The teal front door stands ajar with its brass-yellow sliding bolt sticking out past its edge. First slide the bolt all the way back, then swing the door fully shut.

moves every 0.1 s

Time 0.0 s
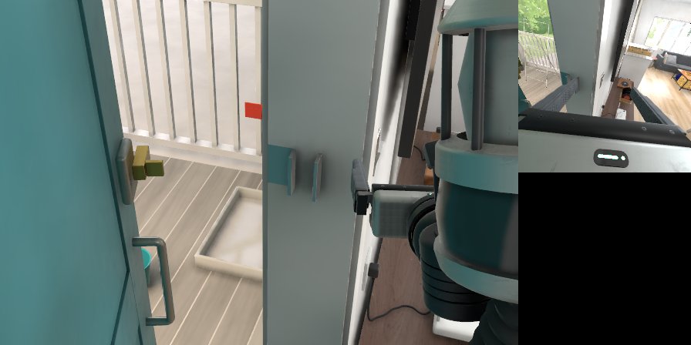C535 R550611417508528596600499492128e632585340

R500500500500500500475
R490506503500496500500
R474514509500491501460
R457523514500485502500
R446528516499481502470e486493509
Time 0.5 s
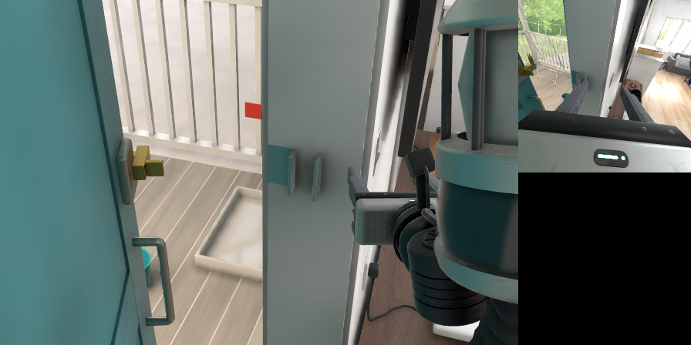C535 R540617420496528596600501504067e630584341

R440531514499478502500e485493511
R438531512499477502500e483493510
R439530511499477503500e484494508
R443526511499476503500e484495507
R448522511499476503500e488496506
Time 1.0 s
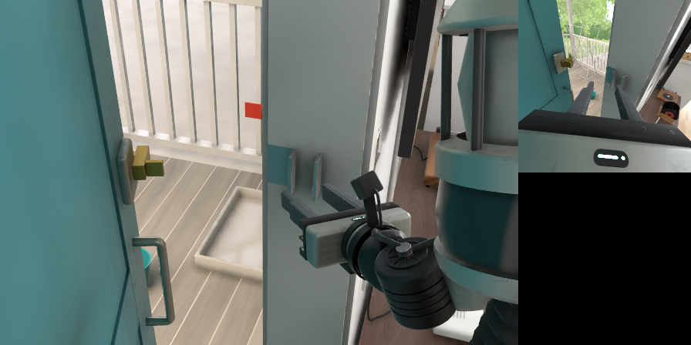C535 R514629425464528589593504537052e622581345

R454517511500476502500e491497506
R462515509499476501500
R471512506498476500500
R480511502498477497500
R486510497498477495500
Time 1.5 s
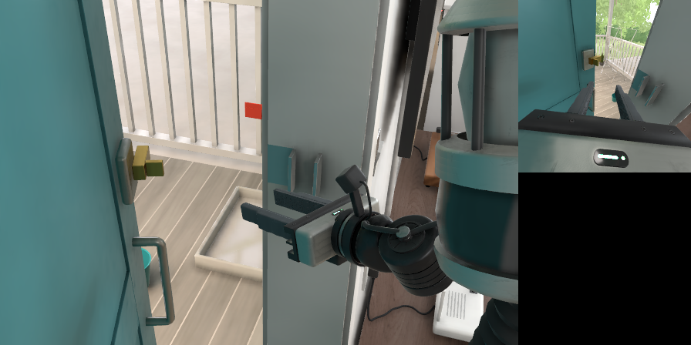C535 R499635428436530570575505566052e620581347

R488507495498478493500
R489502497498479490500
R488497501500483489500
R487492506502487489500
R487491509502489489500e458490476
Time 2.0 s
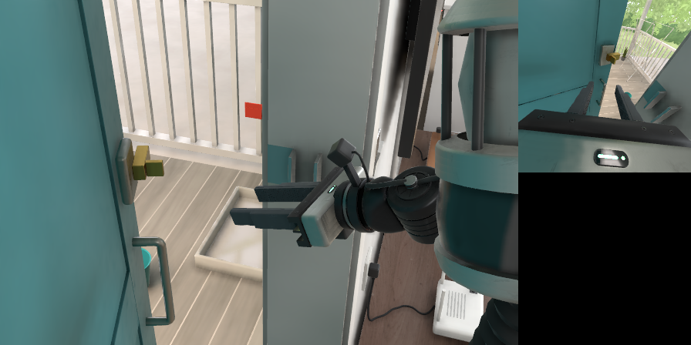C535 R494635428425541551554495584052e616580342

R484490514503490487500e454491485
R479488521503490484500e450492499
R473487530504491482500
R467488537505491481500
R464491543504492481500
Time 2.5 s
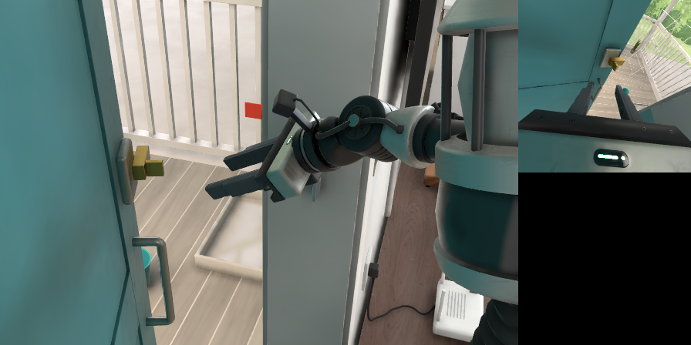C535 R483630440430557543538478590052e594576343

R461496546504492481500
R461500545503493483500
R465505541501494487500e447515545
R474505531500495492500e458514532
R485503518501497496500
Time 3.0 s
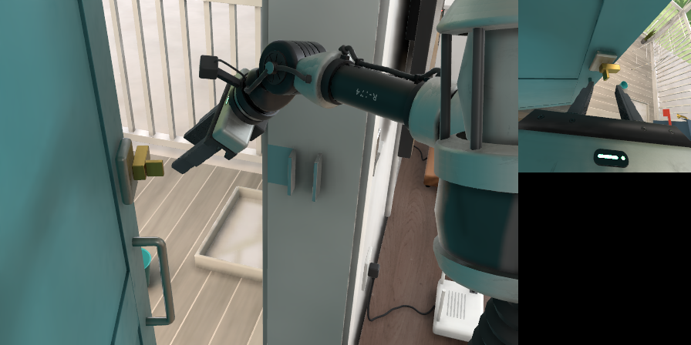C535 R468631457440571538523470593052e570581364

hold
R499499501501500500500
hold
hold
R494507504
R487515509e485507507
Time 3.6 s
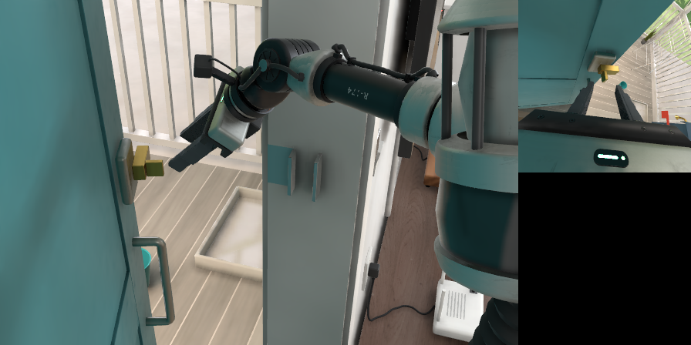C535 R467631458441571538522469592052e567582365

R481523513e477510509
R480524514e475512509
R482522512e477511508
R484520511e478511507
R486518510e480510505
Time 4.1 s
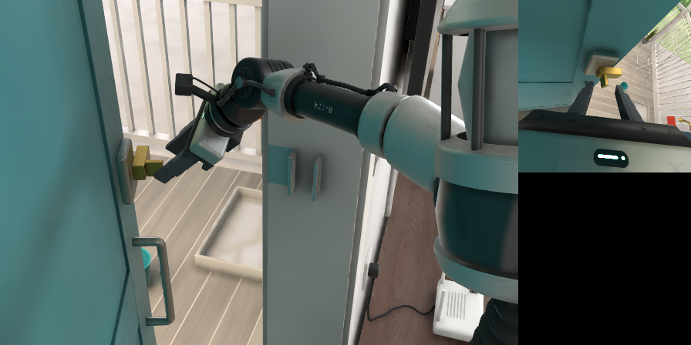C535 R459640463441571538522469592052e557587369

R487514508e481510504
R492509506e488507502
Re494503501
hold
R500500500500500500460
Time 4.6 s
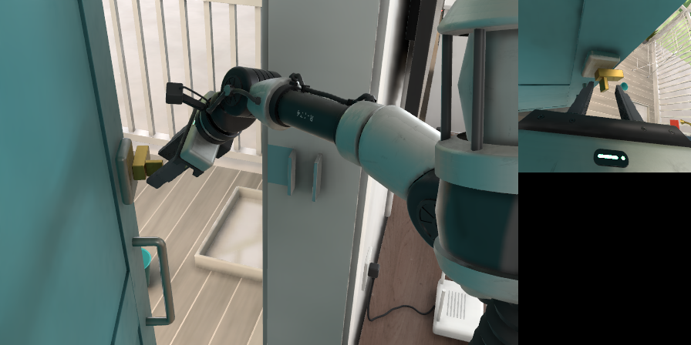C535 R455645466441571538522469592052e552589370

R500501500500500500460
R500500500500500500460
R500500500500500500471
hold
hold
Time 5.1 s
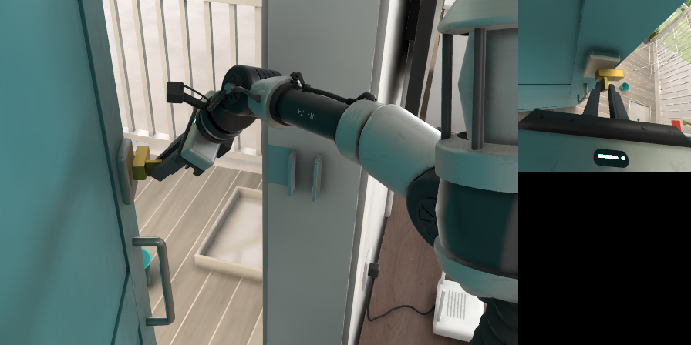C535 R455645466440571537521470593019e552590371

hold
hold
R500500494
R500500487
R500500480
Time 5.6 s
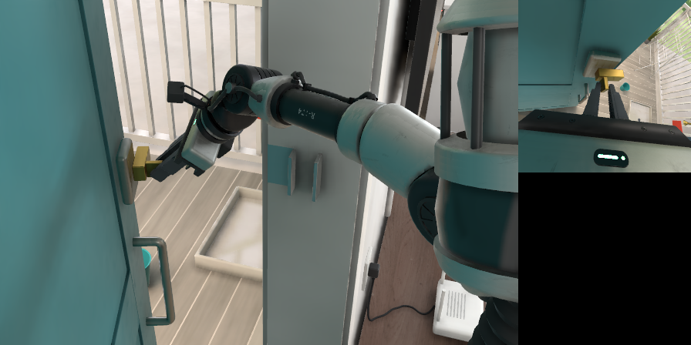C535 R455645465440572536521471593018e553589370

R499500478
R499500478e504492479
R499500479e503493480
R499500484e502495485
Re502497490
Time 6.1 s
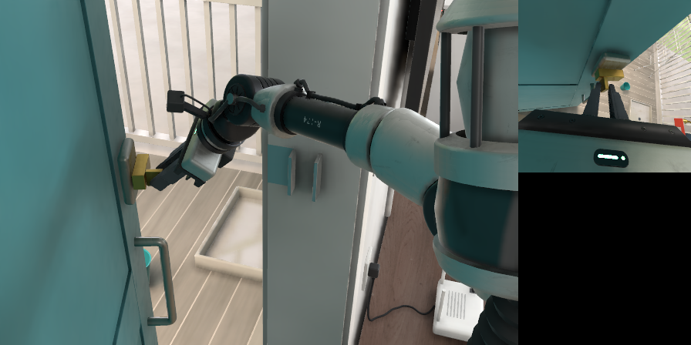C535 R457645459441571537522470593019e555586364

hold
R494500488
hold
R494500488501499500536
hold
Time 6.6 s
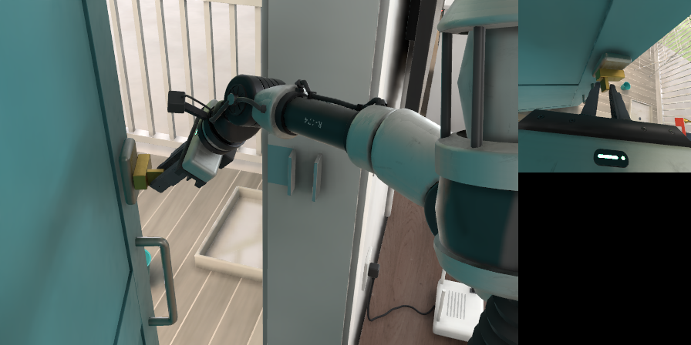C535 R456645457440571537522470593034e555586364

hold
hold
R503501502
R512509502
R523521504
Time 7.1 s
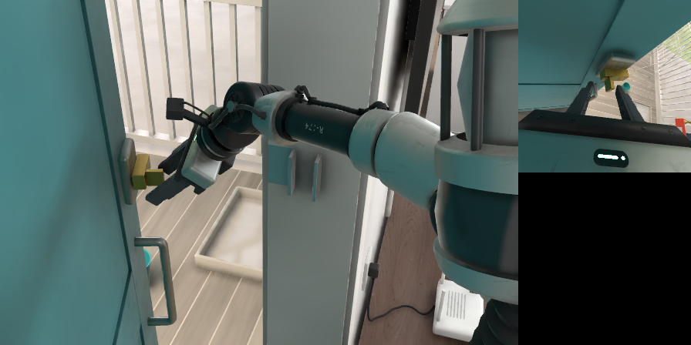C535 R458647456440571538522469593055e556586363

R530535506499503501500
R526545505497506503500
R514554503494511505500
R502559502491514506500
R493563500490517507500
